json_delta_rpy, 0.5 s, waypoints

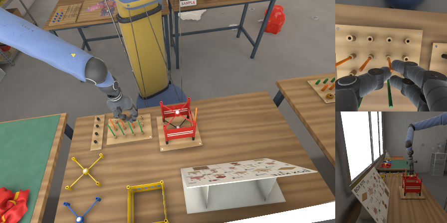R 532 -432 121, -2 10 -99, 42 90 8, 0, tips 0 -11 176, 15 9 178, -15 8 177. Base. Camera 1109 -499 869, -53 27 -80, 53 85 -7

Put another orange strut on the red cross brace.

{"arm": {"position": {"x": -0.5, "y": -0.1, "z": 31.5}, "thumb": {"thumb_x": 0.0, "thumb_y": 5.1, "thumb_z": -1.7}, "index": {"index_x": 0.0, "index_y": -6.0, "index_z": -2.0}, "middle": {"middle_x": 0.0, "middle_y": -3.0, "middle_z": -1.0}}}
